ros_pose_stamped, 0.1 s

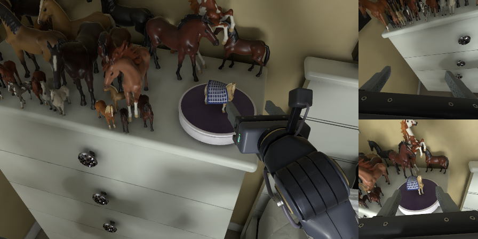R 457 -193 1408, 88 37 -29, 37 -93 -5, 70. L 147 378 1293, 81 29 -50, 8 -92 -39, 110. Camera 18 -160 1790, 68 17 -71, 26 -96 3
right_pose: {position: {x: 0.4569, y: -0.1927, z: 1.4082}, orientation: {x: -0.790, y: -0.138, z: -0.583, w: 0.132}}
right_gripper: {position: 0.0697}
left_pose: {position: {x: 0.1474, y: 0.3776, z: 1.2933}, orientation: {x: -0.865, y: 0.055, z: -0.458, w: 0.196}}
left_gripper: {position: 0.1100}

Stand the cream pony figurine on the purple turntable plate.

right_pose: {position: {x: 0.4509, y: -0.1950, z: 1.4108}, orientation: {x: -0.791, y: -0.138, z: -0.582, w: 0.132}}
left_pose: {position: {x: 0.1477, y: 0.3777, z: 1.2930}, orientation: {x: -0.865, y: 0.055, z: -0.458, w: 0.197}}
